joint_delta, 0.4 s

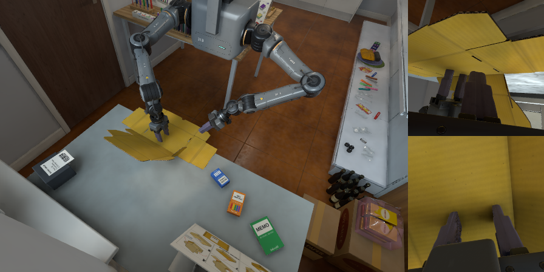R joints 82 6 -99 58 -70 3 54, 570 -7 787, 0 15 -99, 100 -2 0, 46. L joints 64 70 -100 126 -11 -22 71, 455 166 833, 56 -53 -63, 70 71 3, 0. Torso joints 346. Base. Camera 1094 488 1705, -55 -27 -79, -50 86 6

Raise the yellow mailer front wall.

R494501498499507498498501 L323473433599846339280500 T499
